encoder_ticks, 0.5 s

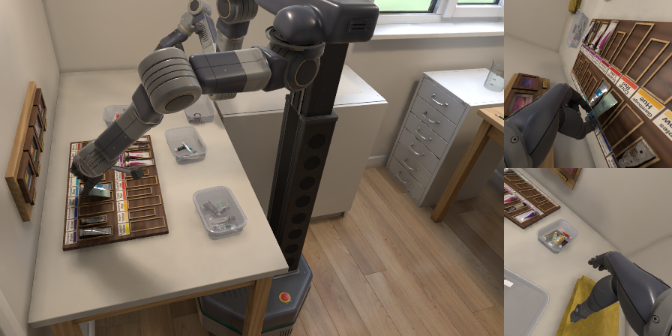R joints 66 13 13 115 37 -115 -59, 252 -461 153, 0 0 -100, 100 0 0, 96, tips 15 -12 123, 21 106 124, 4 106 125, -13 107 122, -28 104 102. L joints 18 92 -146 67 24 23 34, 576 75 53, 43 -4 -90, 12 99 2, 6, tips 15 -31 124, 16 -61 125, 6 -43 68, -10 -41 60, -21 -40 55. Torso joints 666. Base. Camera 451 947 804, -30 -72 -63, -95 31 9
2802,2201,2201,3357,2474,737,1375,96,15,-12,123,21,106,124,4,106,125,-13,107,122,-28,104,102,2250,3092,386,2807,2324,2305,2432,6,15,-31,124,16,-61,125,6,-43,68,-10,-41,60,-21,-40,55,666,0,0,2048

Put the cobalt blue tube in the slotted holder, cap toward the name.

2802,2201,2201,3357,2474,737,1375,96,15,-12,123,21,106,124,4,106,125,-13,107,122,-28,104,102,2265,3039,426,2780,2232,2283,2480,0,15,-35,123,16,-58,124,6,-43,67,-10,-41,59,-21,-40,55,666,0,0,2048
